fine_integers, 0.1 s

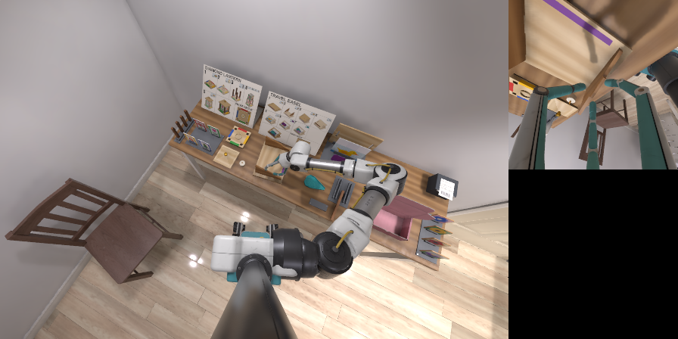R 478 -75 109, 2 43 -90, -97 22 8, 46, tips 0 -24 199, 31 16 204, -26 14 203. Base. Camera 32 -5 1235, 36 3 -93, 6 -100 0
47802,-7475,10919,-17384,22110,4758,4600,0,-2409,19929,3055,1562,20404,-2623,1413,20300,0,0,0

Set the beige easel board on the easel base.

47661,-8055,12116,-17366,22082,4766,3789,0,-2415,19928,2255,1262,20004,-2123,1213,20000,16,-9,-1
